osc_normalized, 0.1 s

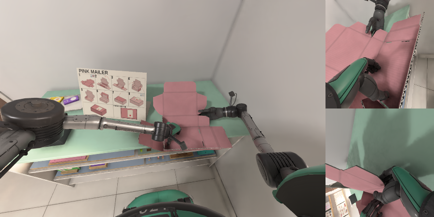R 527 -300 73, 2 100 6, 58 4 -82, 24, tips 15 27 125, 21 66 125, 4 66 125, -12 67 122, -28 69 109. L 403 -119 17, 1 -1 -100, -70 71 -1, 70, tips 15 -3 124, 21 -89 125, 4 -88 125, -12 -90 122, -27 -91 108. Base. Head -8 42. Camera 119 -11 574, 68 -10 -73, -14 -99 1

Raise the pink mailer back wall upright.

[-0.015, 0.002, -0.002, -0.011, -0.046, 0.022, 0.57, 0.000, 0.021, -0.006, 0.000, 0.000, 0.000, 0.000, 0.000, 0.000, 0.000, 0.000, 0.000, 0.003, -0.010, 0.000, 0.000, 0.000, 0.000, 0.000, 0.000, 0.000, -0.50, 0.000, 0.000, 0.000, 0.000, 0.000, 0.000, 0.000, 0.000, 0.000, 0.000, 0.000, 0.000, 0.000, 0.000, 0.000, 0.000, 0.000, 0.000, 0.000, 0.000]
